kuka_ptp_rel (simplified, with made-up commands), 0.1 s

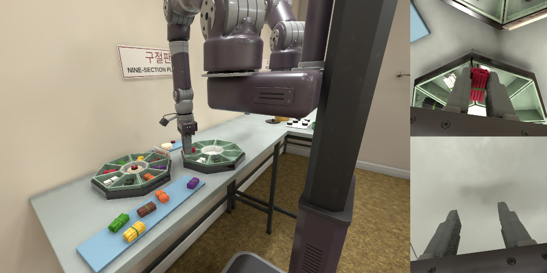R joints 41 42 16 117 -2 4 -46, 302 -401 154, 0 -1 -100, -12 99 -1, 55. L joints -24 54 23 105 5 -2 -101, 349 61 72, 0 1 -100, 87 -50 0, 25. Torso joints 900. Base. Camera -167 553 372, 61 -72 -33, -77 -63 -4

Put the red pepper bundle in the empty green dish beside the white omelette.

L: PTP_REL {A1 -0.96, A2 0.91, A3 -0.92, A4 -1.31, A5 0.07, A6 1.19, A7 -0.98}
L: GRIP(24.4)
